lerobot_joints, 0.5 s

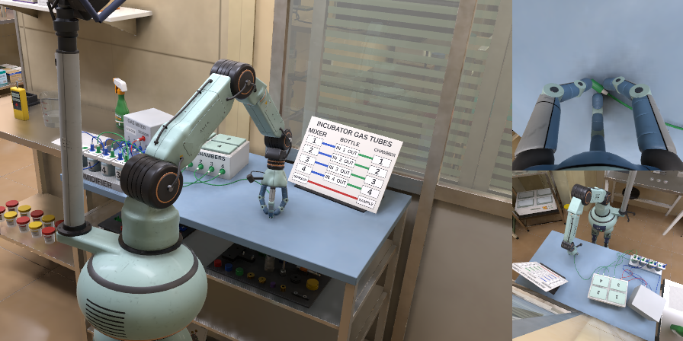R joints 13 46 90 -8 52 -24, 470 -148 19, -26 -7 -96, 93 27 -27, 20, tips 0 -18 146, 15 9 146, -15 9 146. Torso joints 314. Base. Camera -1013 -704 897, 84 35 -42, 41 -91 5
{"j1.pos": 13.3, "j2.pos": 46.5, "j3.pos": 90.3, "j4.pos": -8.2, "j5.pos": 52.4, "j6.pos": -23.8, "grip.pos": 14, "thumb_x.pos": 0.0, "thumb_y.pos": -17.8, "thumb_z.pos": 146.3, "index_x.pos": 15.3, "index_y.pos": 9.0, "index_z.pos": 146.3, "middle_x.pos": -15.5, "middle_y.pos": 8.9, "middle_z.pos": 146.4, "t1.pos": 313.6, "forward.pos": 0.0, "left.pos": 0.0, "turn_left.pos": 0.0}

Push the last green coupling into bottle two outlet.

{"j1.pos": 13.5, "j2.pos": 46.4, "j3.pos": 91.1, "j4.pos": -8.2, "j5.pos": 51.6, "j6.pos": -23.9, "grip.pos": 14, "thumb_x.pos": 0.0, "thumb_y.pos": -17.3, "thumb_z.pos": 146.4, "index_x.pos": 15.5, "index_y.pos": 9.3, "index_z.pos": 146.4, "middle_x.pos": -15.8, "middle_y.pos": 9.1, "middle_z.pos": 146.5, "t1.pos": 313.4, "forward.pos": 0.0, "left.pos": 0.0, "turn_left.pos": 0.0}
